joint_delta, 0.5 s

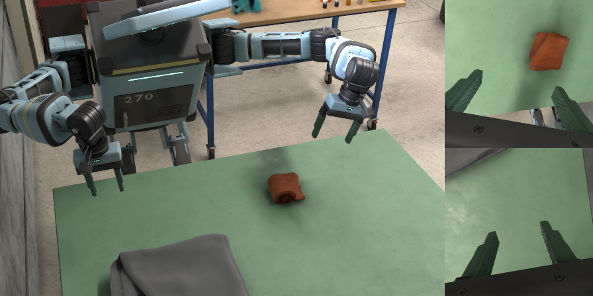R joints 130 39 -83 86 99 -98 -123, 574 -216 174, 2 11 -99, -15 -98 -11, 58. L joints 137 62 -95 77 112 -99 9, 539 427 176, -3 -29 -96, -14 -95 29, 97. Torso joints 351. Base. Camera 1702 -267 1091, -77 24 -59, 30 95 0

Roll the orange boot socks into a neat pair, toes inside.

L554552507633435448596513 B500500500
